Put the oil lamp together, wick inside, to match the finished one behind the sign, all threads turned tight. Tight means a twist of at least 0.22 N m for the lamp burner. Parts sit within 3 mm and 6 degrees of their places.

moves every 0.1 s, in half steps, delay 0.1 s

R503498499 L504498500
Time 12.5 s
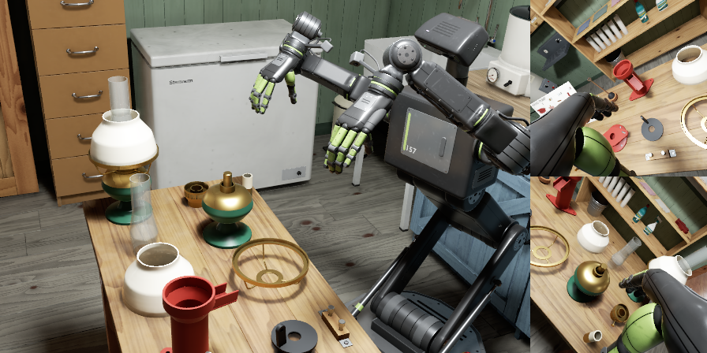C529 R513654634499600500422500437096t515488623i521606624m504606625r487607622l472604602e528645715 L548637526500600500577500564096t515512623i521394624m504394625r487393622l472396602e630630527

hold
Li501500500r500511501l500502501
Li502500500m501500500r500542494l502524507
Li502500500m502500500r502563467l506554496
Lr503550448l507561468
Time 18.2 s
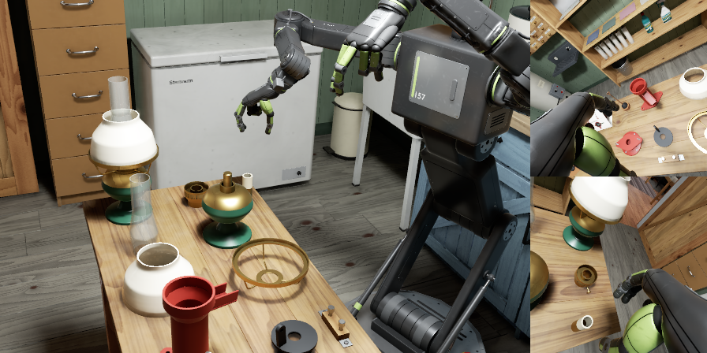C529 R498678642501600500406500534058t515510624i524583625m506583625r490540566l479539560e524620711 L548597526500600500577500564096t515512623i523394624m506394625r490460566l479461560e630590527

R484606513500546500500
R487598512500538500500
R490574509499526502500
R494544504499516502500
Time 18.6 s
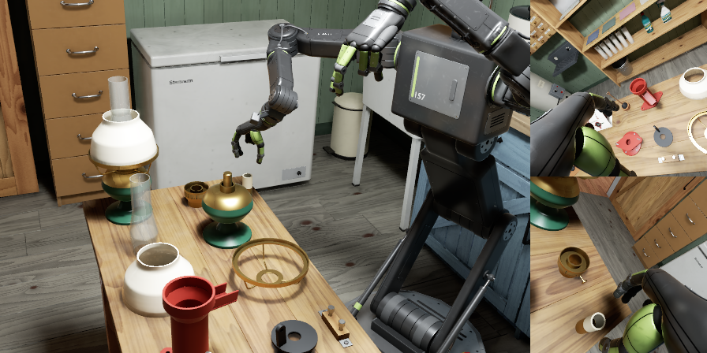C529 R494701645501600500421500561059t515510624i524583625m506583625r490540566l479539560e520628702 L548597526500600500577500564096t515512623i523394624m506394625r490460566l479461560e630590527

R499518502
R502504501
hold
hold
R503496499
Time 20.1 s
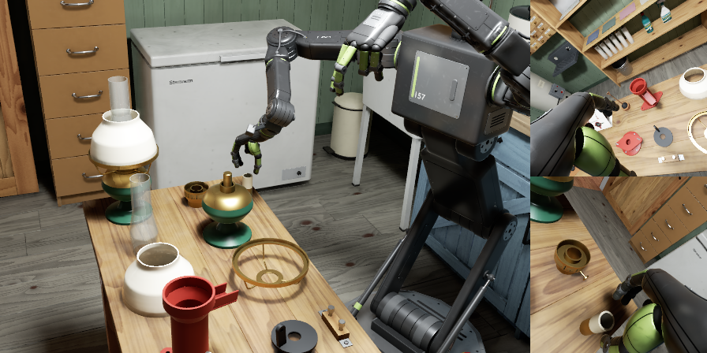C529 R493709645500600500424500565051t515514624i524579625m506579625r490540566l479539560e519631699 L548597526500600500577500564096t515512623i523394624m506394625r490460566l479461560e630590527

R502542501t500504500i500495500m500495500
R503534499t500504500i500495500m500496500
R503518499t500504500i500495500m500496500
Rt500504500i500495500m500496500
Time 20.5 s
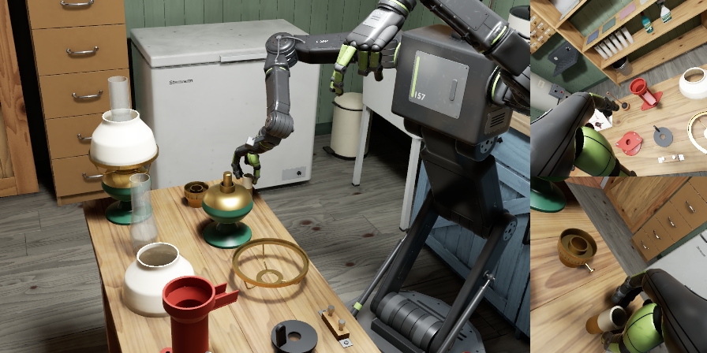C529 R493717646500600500423500564040t515518624i524573625m506574625r490540566l479539560e519635697 L548597526500600500577500564096t515512623i523394624m506394625r490460566l479461560e630590527

Rt500504500i500495500m500496500
Rt499504500i500495500m500496500
Rt499504500i500495500m500496500
Rt500505500i500494500m500496500
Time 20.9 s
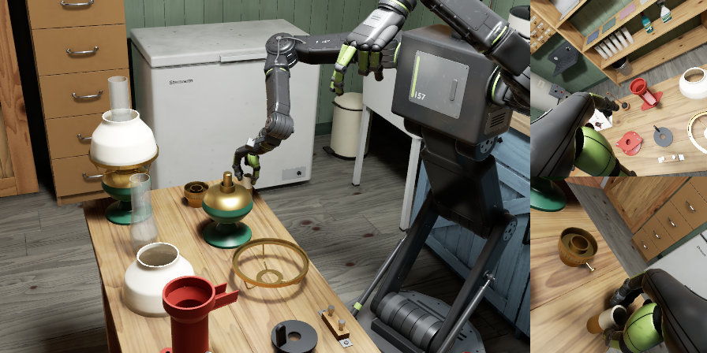C529 R493718645500600500423500564030t515523624i524567626m506569625r490540566l479539560e519635697 L548597526500600500577500564096t515512623i523394624m506394625r490460566l479461560e630590527

R504498501t500505500i500494500m500496500
Rt500500499i500499500m500496501
Rt500500499m500498500
R502498501t501509498i499495498m500498499r500500499l500500499
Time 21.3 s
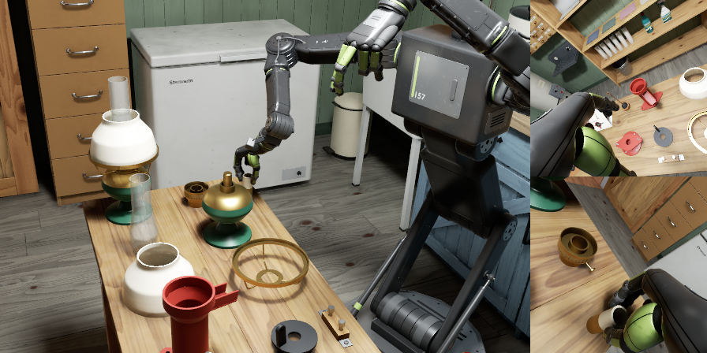C529 R493718646500600500423500564026t515524624i524564626m506565626r490540566l479539560e519635697 L548597526500600500577500564096t515512623i523394624m506394625r490460566l479461560e630590527

R502498501t501516497i499492498m500496498r500500497l501500497
Ri499492498m500496498
Rr500500497l501501497
Rm500495498r500500497l501500497
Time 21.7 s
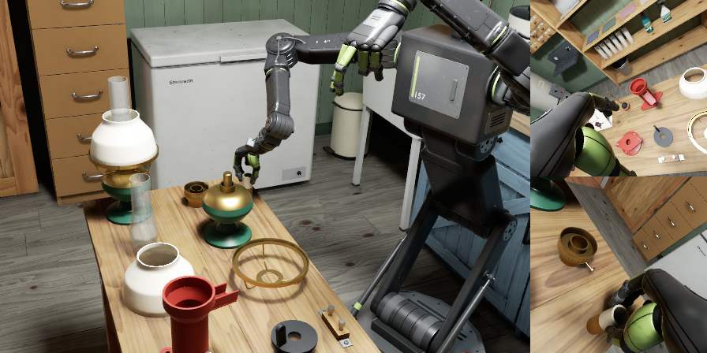C529 R493718646500600500423500564023t514526624i524563626m506565625r490540563l479539557e519635697 L548597526500600500577500564096t515512623i523394624m506394625r490460566l479461560e630590527

Rr500500497l500500498
Rr500500497l500500498
hold
Rr500501497l500501498
hold
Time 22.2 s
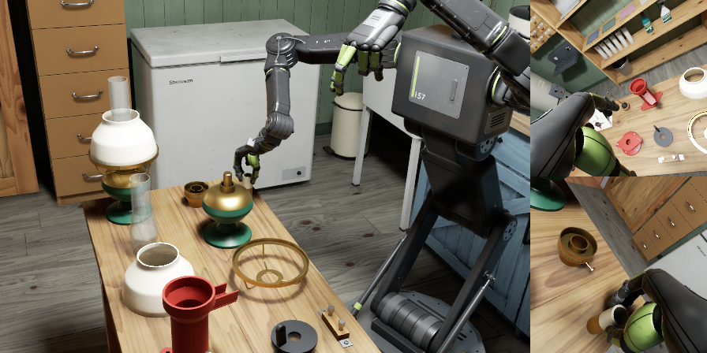C529 R493718646500600500423500564023t514526624i524563626m506565625r491540560l479539554e519635697 L548597526500600500577500564096t515512623i523394624m506394625r490460566l479461560e630590527

R502490501
R502478501t502513498r499501498l500501499
R503458499
R503440499
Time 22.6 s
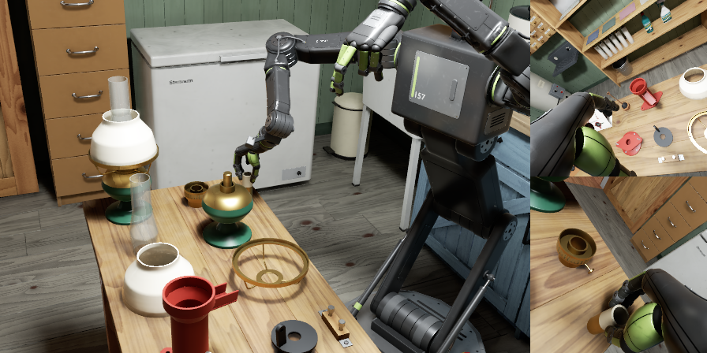C529 R493716646500600500423500564023t514526624i524563626m506565625r490541557l479541552e519634698 L548597526500600500577500564096t515512623i523394624m506394625r490460566l479461560e630590527

R502434501502500501500t502513497r500502499l500501499
R502440501
R503458499
R503480499
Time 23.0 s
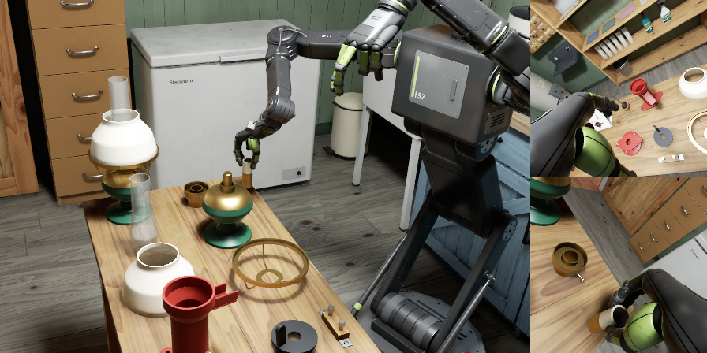C529 R493704646500600500424500565023t515526625i524563626m506565625r490543556l478542551e520630701 L548597526500600500577500564096t515512623i523394624m506394625r490460566l479461560e630590527

hold
hold
hold
R500482489500496500500
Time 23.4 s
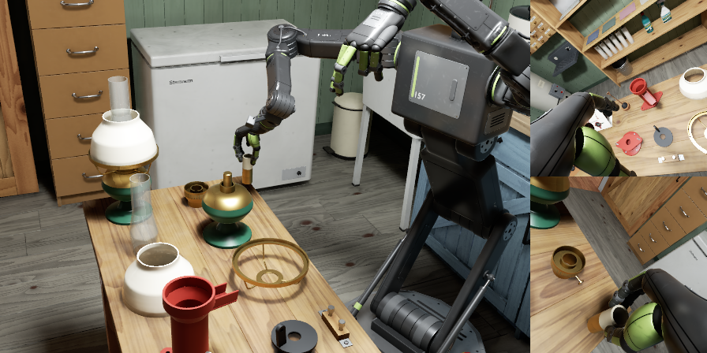C529 R493702646500600501424500565023t515526625i524564626m506565625r490543556l478542551e520629701 L548597526500600500577500564096t515512623i523394624m506394625r490460566l479461560e630590527

R497462475500492500500
R490434453500480500500
R485414434500470500500
R479402421497460501500
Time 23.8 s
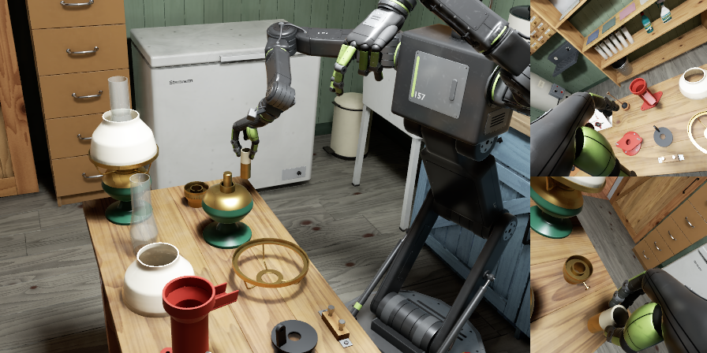C529 R491692639500600501417500556023t515526625i524564626m506565625r490543556l478542551e519627699 L548597526500600500577500564096t515512623i523394624m506394625r490460566l479461560e630590527

R479400412497454501500
R476404407500454500500e491454451
R474414402500454500500
R474434395497458501500
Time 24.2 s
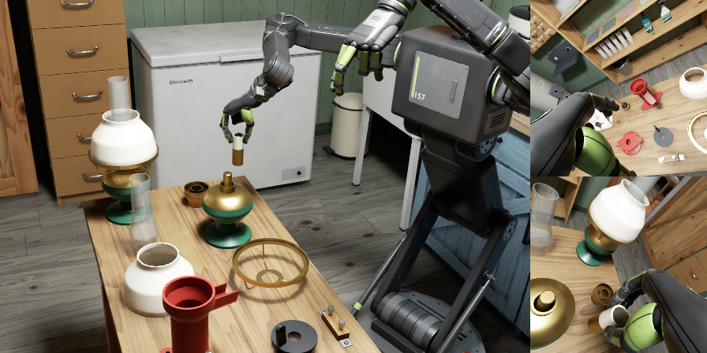C529 R486672619500600501404500527023t515526625i524564626m506565625r490543556l478542551e517618691 L548597526500600500577500564096t515512623i523394624m506394625r490460566l479461560e630590527

R476458396497466501500t503515496i498491497m500493497
R481480417499478502500t503516495i498490497
R487496445499490502500t503518495i498489497m500492497
R494502476
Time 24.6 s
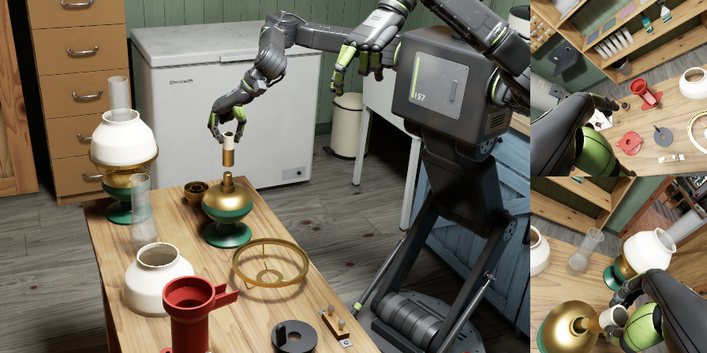C529 R480664600500600501400500505023t516526625i524563626m506565625r490543556l478542551e516614677 L548597525500600500577500564096t515512623i523394624m506394625r490460566l479461560e630590527

hold
R504498501498500499500t502518495
hold
hold
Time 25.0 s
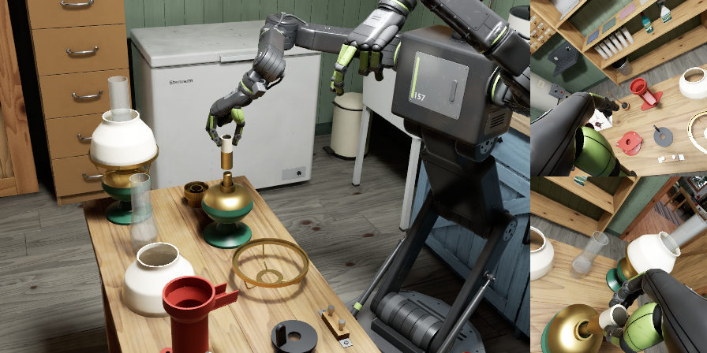C529 R480664598500600500400500505023t516526625i524563626m506564625r490543556l478542551e516614674 L548597526500600500577500564096t515512623i523394624m506394625r490460566l479461560e631590527

hold
hold
R502508505496500500500
R500516511494500500500
R500520511
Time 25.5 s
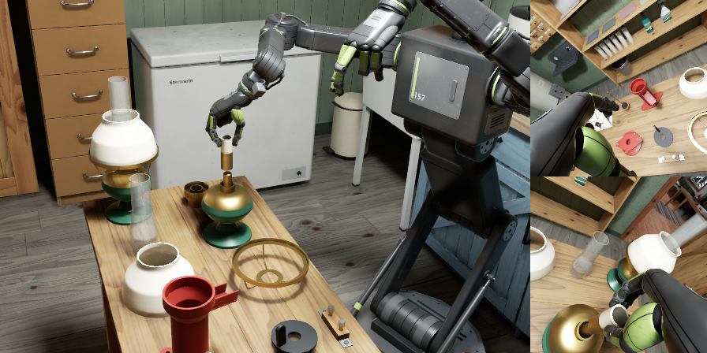C529 R480665598500600499400501505023t516526625i524563626m506564625r490543556l478542551e516615675 L548597525500600500577500564096t515512623i523394624m506394625r490460566l479461560e630590527

R502522505498500499500
R502522501
R504526500
R504542500
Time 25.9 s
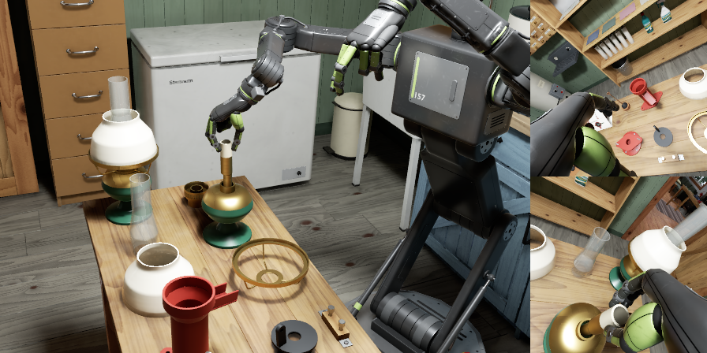C529 R479669599501600496400501505023t516526625i524563626m506564625r490543556l478542551e515617677 L548597526500600500577500564096t515512623i523394624m506394625r490460566l479461560e630590527

R503548499
R502550501t500518495i498491497
R503554503
R500548504
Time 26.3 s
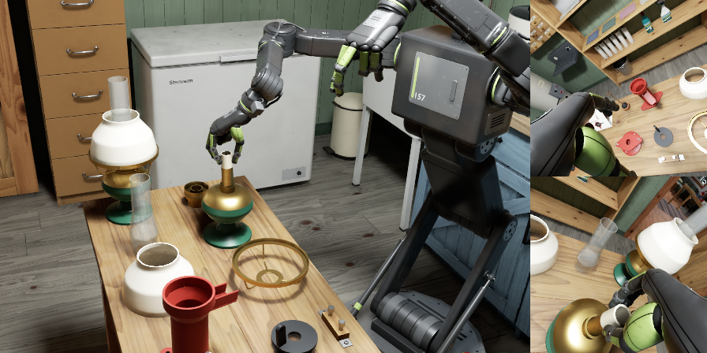C529 R480679599501600496400501504022t517526625i524562626m506564625r490543556l478542551e515621676 L548597525500600500577500564096t515512623i523394624m506394625r490460566l479461560e630590527

R499538504
R498526506500502500500
R500520506
hold
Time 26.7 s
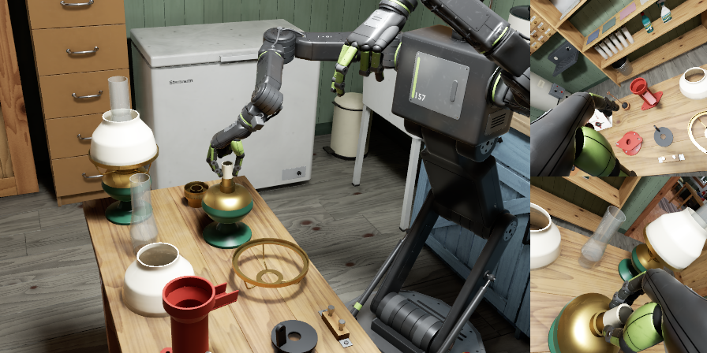C529 R480688598501600496400501504022t517525625i523561625m506564625r490543556l478542551e515625675 L549597525500600500577500564096t515512623i523394624m506394625r490460566l479461560e631590527

R500502506t498519495i499493498
hold
hold
R500500506
R498502506
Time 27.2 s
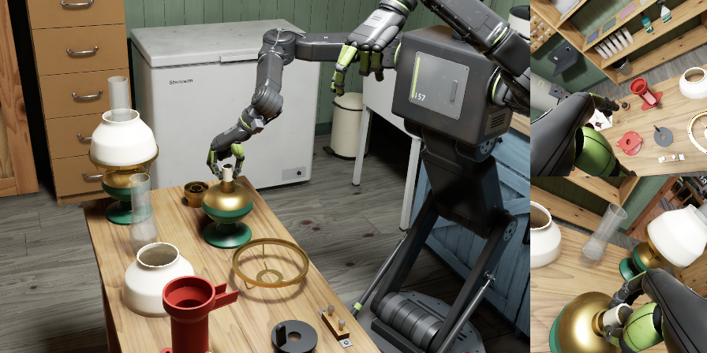C529 R480689598501600496400501505022t517526625i524561625m506564625r490543556l478542551e515625675 L549597525500600500577500564096t515512623i523394624m506394625r490460566l479461560e630590527

R498502506t497519494i499493498
R499500508
hold
hold
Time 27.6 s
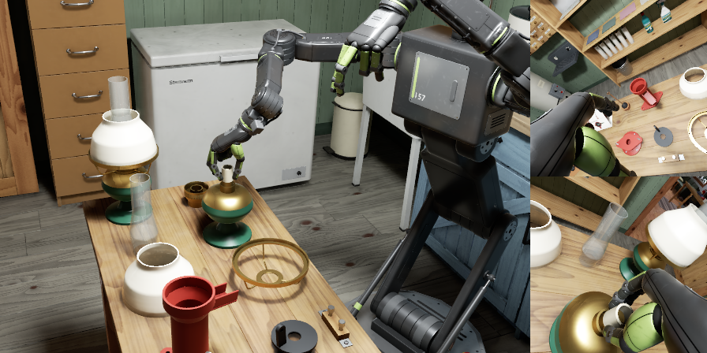C529 R480690598501600496400501505022t516526625i524561625m506564625r490543556l478542551e515626675 L549597525500600500577500564096t515512623i523394624m506394625r490460566l479461560e630590527

hold
R498502506
R498504506
Rt497519495i499494498
hold
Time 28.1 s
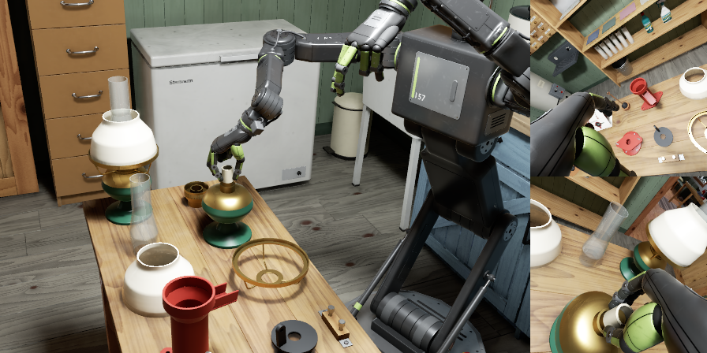C529 R480690598501600496400501505022t516525625i524561625m506564625r490543556l478542551e515626675 L549597525500600500577500564096t515512623i523394624m506394625r490460566l479461560e630590527

hold
R499500508
R499504508
hold
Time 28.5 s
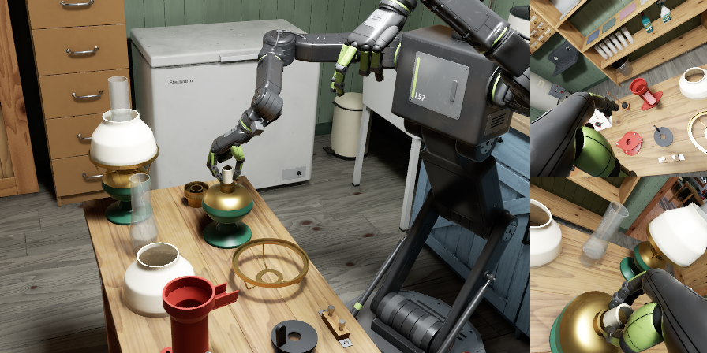C529 R480690598501600496400501505022t515525625i524561625m506564625r490543556l478542551e515626675 L549597525500600500577500564096t515512623i523394624m506394625r490460566l479461560e630590527

hold
R497486507
R497470507
R498454506
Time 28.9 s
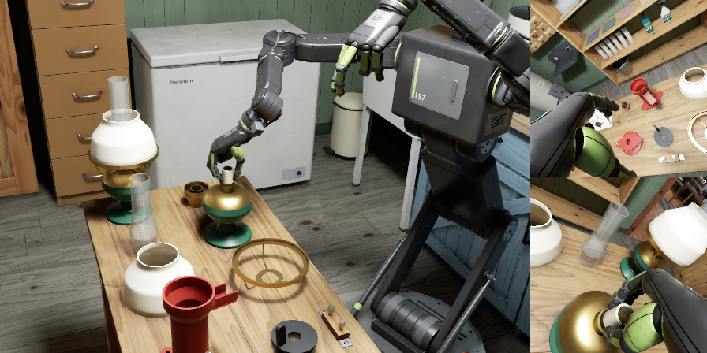C529 R480690598501600496400501505022t515525625i524561625m506564625r490543556l478542551e515626675 L549597525500600500577500564096t515512623i523394624m506394625r490460566l479461560e630590527

R500446504
R500442504
R500442504
R501444503
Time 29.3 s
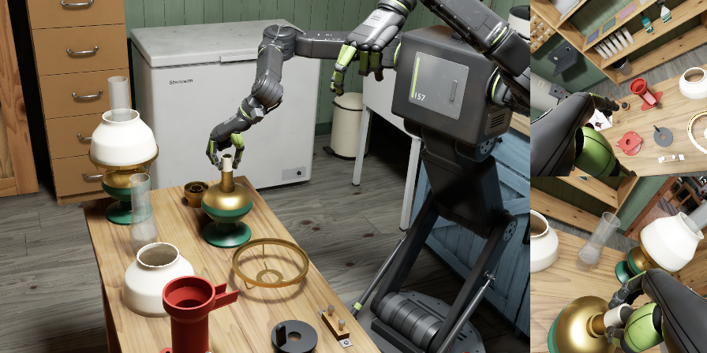C529 R480681599501600496400501505022t513526624i524561625m506565625r490543556l478542551e515622676 L548597526500600500577500564096t515512623i523394624m506394625r490460566l479461560e630590527

R502444501
R502450501t502518495m499490496
R502462501t503512497i499497499m499492497
R502476501
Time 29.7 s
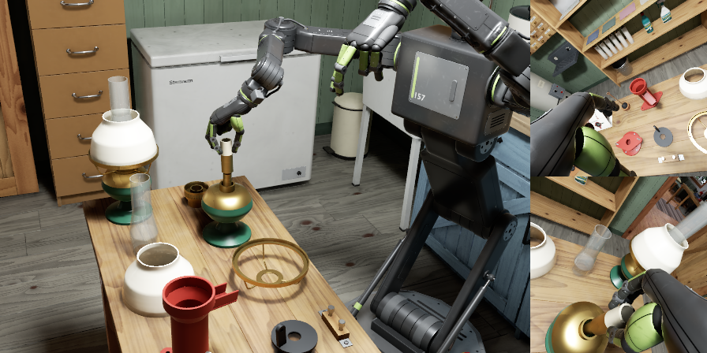C529 R479670599501600496400501505022t512527624i524561625m506566625r490543556l478542551e515617677 L548597526500600500577500564096t515512623i523394624m506394625r490460566l479461560e630590527

hold
hold
hold
R506506496504498506500
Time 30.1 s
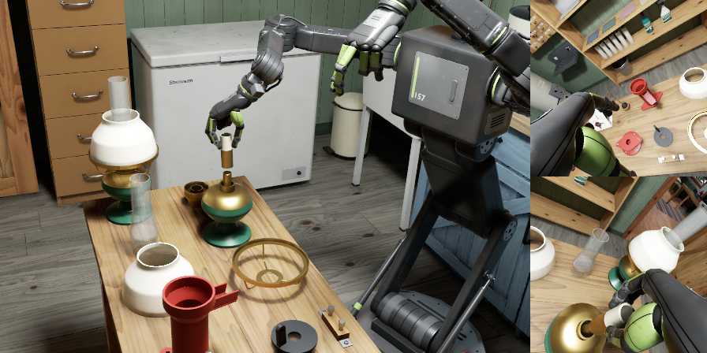C529 R479667599501600496400502505023t514526624i524562625m506566625r490543556l478542551e516616677 L548597526500600500577500564096t515512623i523394624m506394625r490460566l479461560e630590527

R507516494507498509500
R507520494
R505520498
R502522501
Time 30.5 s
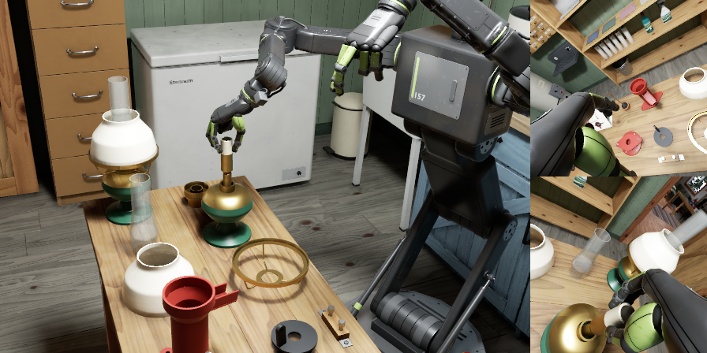C529 R480670598497600500400497504023t514526624i524562625m506566625r490543556l478542551e515617675 L548597526500600500577500564096t515512623i523394624m506394625r490460566l479461560e630590527

R502524501
R501532503502502501500t502512497
R504542501
R503550499
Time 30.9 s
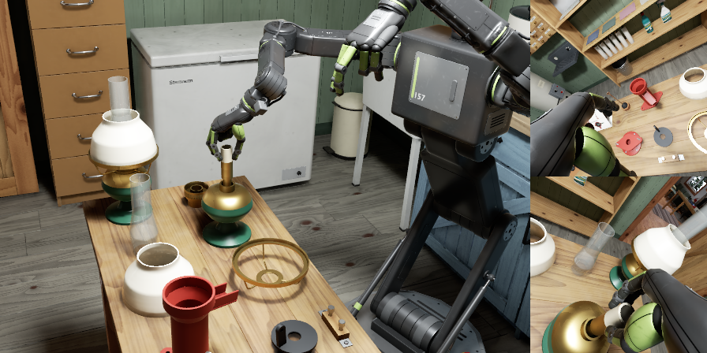C529 R480676598497600500400497505023t514526624i524562625m506566625r490543556l478542551e515620674 L548597526500600500577500564096t515512623i523394624m506394625r490460566l479461560e630590527

R502550501
R502542501
R502532501
R502522501
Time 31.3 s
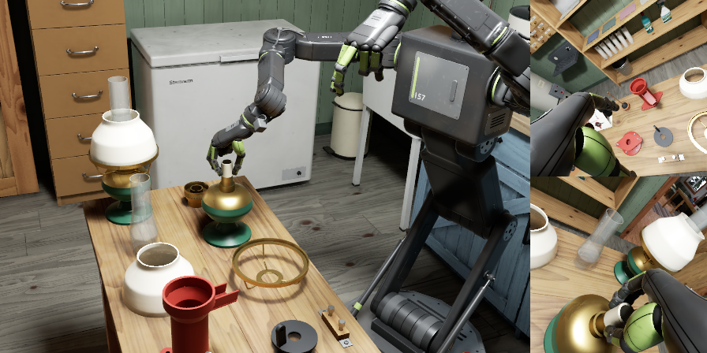C529 R480687598497600501400497505023t515526624i524562625m505565625r490543556l478542551e515625673 L548597526500600500577500564096t515512623i523394624m506394625r490460566l479461560e630590527

R502514501
R502506501t501514497i499495499m500492497
hold
Rt501515496
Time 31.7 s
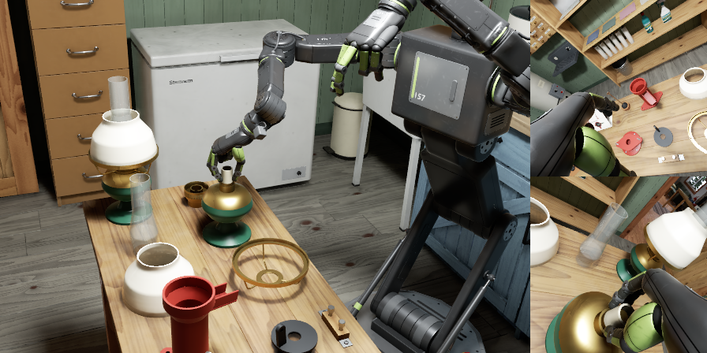C529 R480691598497600500400497505022t515526624i524561625m505565625r490543556l478542551e515626672 L548597526500600500577500564096t515512623i523394624m506394625r490460566l479461560e630590527

Rt501516495i499495498m500491496
Ri499494498
R501502503t501518495m500490496
R501504503
Rm500491496
hold
R502504501500500500500
hold
Rt501514497i499496499m500493498
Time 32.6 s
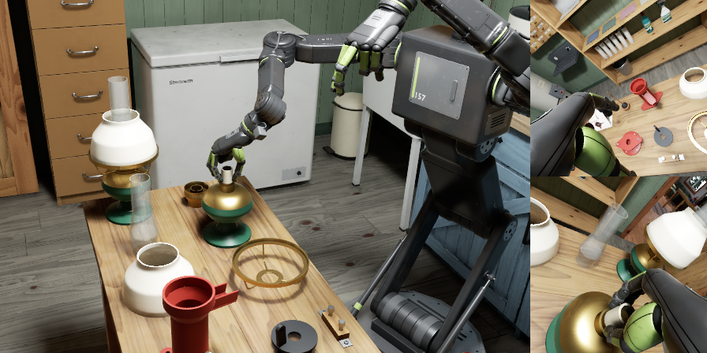C529 R480691598497600500400497505022t515526624i524561625m505565624r490543556l478542551e515627672 L549597526500600500577500564096t515512623i523394624m506394625r490460566l479461560e630590527

R501502503t500505499i500499499m500498499
R501500503t500499500i500501500m500501500
Rt500497500i500503500m500503500
Rt500495500i500505500m500505500
Rt500489500i500516500m500512501r500498504l500498504
Ri500514500m500509501r500499504l500499503
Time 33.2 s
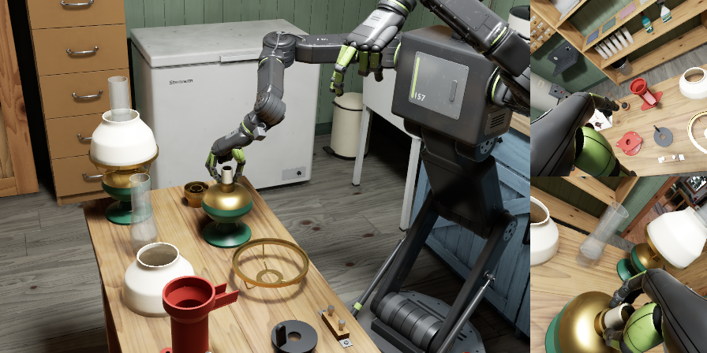C529 R480691598497600500400497505031t515522624i524566625m505570624r490543556l478542551e515627672 L548597526500600500577500564096t515512623i523394624m506394625r490460566l479461560e630590527

Rt500496500r500498507l501498506
Rm501501500r500500504l500500503
R503494499m501501500r500500503l500500503 L504502500500498500500t500495501i500507501m500506500
R503482499i499500500r500500502l500500502 L508516501500490500500t500488501i500515501m500512500
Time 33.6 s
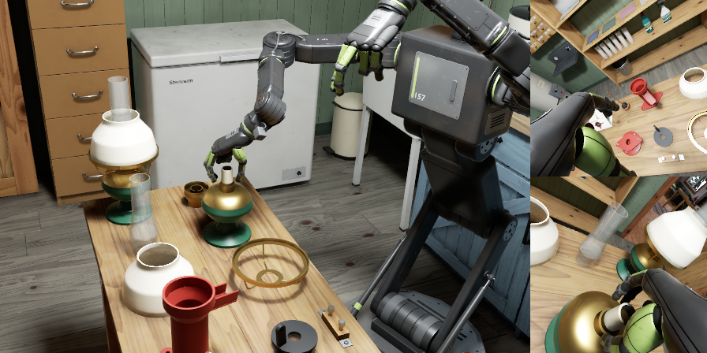C529 R480691598497600500400497505047t515515624i524578625m506577625r490541563l478540557e515627672 L548597526500600500577500564096t515512623i523395624m506394625r490460566l479461560e630590527

R504468500r500500502e498478499 L516534504500476500500t500487501i501514501m500512500
R506450500e499472502 L528558511503452499500t500487500i501511500m500512500e512502492
R512436498r500499501l501500501 L541576522503432497500t500488500i500511500m500512500e517480500
R523442496500496500500r500499501 L550578532505422498500t500487500i500511500m500512500e514460514
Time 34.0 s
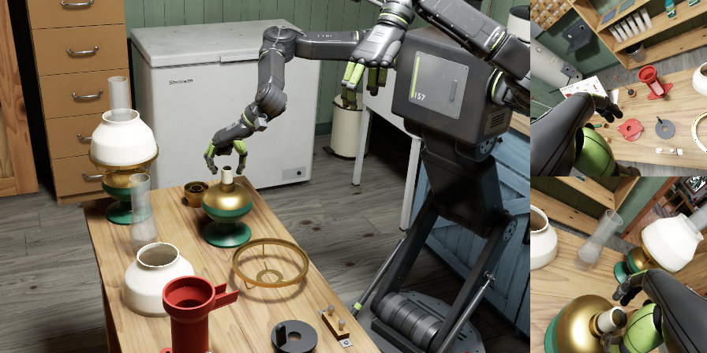C529 R480684598497600500400497505048t515516624i523578625m506578625r490541565l478540558e515623673 L552607527500600501558499582070t515496624i524412626m506410625r490460566l479461560e632591525

R538456491501490498500r500499501l500499501 L553572536505416498500t500489500i500510500m500512500e506448528
R564470484500482496500l500499501 L550568526505414498500t500490499i500503499m500504499l500500499e497448535
R592476474500472496500 L547568512507412498500t500498500i500502500m500504500l500501500e492452538
R610492470500462494500 L541570499506412500500t500496500i500504500m500504500l500501500e485458539
